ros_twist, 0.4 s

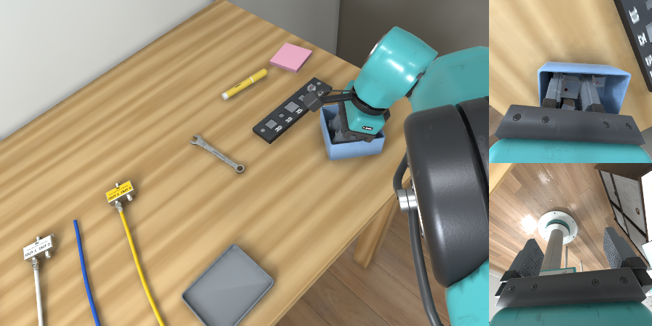R 561 -282 229, 0 0 -100, 0 -100 0, 94. L 764 -10 26, 13 35 -93, 94 -35 0, 25. Camera 386 229 596, 57 -7 -82, -32 -94 -15

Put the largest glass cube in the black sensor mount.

right_twist: {linear: {x: 0.000, y: 0.000, z: 0.000}, angular: {x: 0.00, y: 0.00, z: 0.00}}
right_gripper: {position: 0.094}
left_twist: {linear: {x: 0.000, y: 0.000, z: 0.049}, angular: {x: 0.00, y: 0.00, z: 0.00}}
left_gripper: {position: 0.016}
